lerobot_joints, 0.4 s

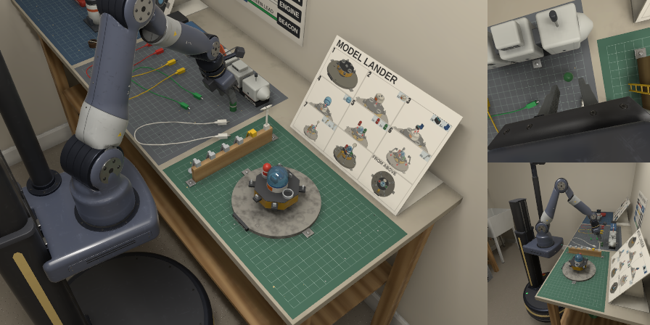R joints -25 35 96 -9 30 20, 514 195 70, 33 7 -94, 21 -98 0, 39. Torso joints 475. Base. Camera -35 -890 1096, 33 59 -74, 87 -49 -1
{"j1.pos": -25.2, "j2.pos": 35.3, "j3.pos": 95.7, "j4.pos": -8.6, "j5.pos": 30.1, "j6.pos": 19.7, "grip.pos": 36, "t1.pos": 474.6, "forward.pos": 0.0, "left.pos": 0.0, "turn_left.pos": 0.0}

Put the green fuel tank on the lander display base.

{"j1.pos": -25.3, "j2.pos": 36.4, "j3.pos": 95.5, "j4.pos": -8.9, "j5.pos": 29.0, "j6.pos": 19.5, "grip.pos": 36, "t1.pos": 474.6, "forward.pos": 0.2, "left.pos": 0.0, "turn_left.pos": 0.0}
